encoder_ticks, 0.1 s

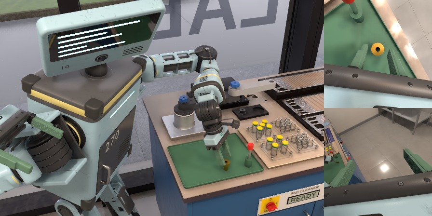R joints 124 133 -21 144 -43 81 21, 136 -365 449, 90 10 -42, 13 -99 4, 110. L joints 103 47 -104 125 59 -72 -106, 437 171 58, 37 -7 -93, -19 -98 0, 45. Torso joints 489. Base. Camera 579 -755 860, -33 79 -52, 93 35 -5
3453,3557,1807,3682,1557,2967,2286,110,3218,2581,865,3474,2715,1234,846,45,489,0,0,2048

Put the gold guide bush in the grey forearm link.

3453,3557,1806,3682,1557,2967,2286,110,3211,2577,863,3467,2707,1239,846,45,489,0,0,2048
